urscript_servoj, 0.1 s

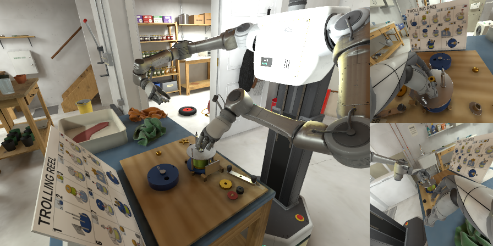R joints 54 66 -60 78 147 -81 -30, 537 -292 212, -71 41 -57, 50 87 0, 21, tips 15 24 122, 17 77 124, 7 47 80, -11 43 71. L joints 40 36 -77 122 0 -91 128, 543 42 106, 22 -37 -90, -87 -49 -1, 5, tips 17 -35 122, 18 -65 123, 7 -48 69, -11 -46 61. Torso joints 803. Base. Camera 852 558 498, -39 -82 -43, -89 44 -4
servoj([0.9448, 1.1476, -1.0529, 1.3677, 2.5650, -1.4097, -0.5238]) # right
rq_move(202) # right
set_thumb([0.015, 0.024, 0.122]) # right
set_index([0.017, 0.077, 0.124]) # right
set_middle([0.007, 0.047, 0.080]) # right
set_ring([-0.011, 0.043, 0.071]) # right
servoj([0.6968, 0.6257, -1.3514, 2.1379, 0.0069, -1.5885, 2.2396]) # left
rq_move(242) # left
set_thumb([0.017, -0.035, 0.122]) # left
set_index([0.018, -0.065, 0.123]) # left
set_middle([0.007, -0.048, 0.069]) # left
set_ring([-0.011, -0.046, 0.061]) # left
set_torso([0.803])
set_base([0.000, 0.000, 0.0000])

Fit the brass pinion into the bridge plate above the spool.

set_thumb([0.016, 0.024, 0.122]) # right
set_ring([-0.011, 0.044, 0.071]) # right
rq_move(255) # left
set_thumb([0.016, -0.039, 0.121]) # left
set_index([0.019, -0.060, 0.121]) # left
set_ring([-0.012, -0.046, 0.061]) # left
set_base([0.000, 0.000, -0.0002])
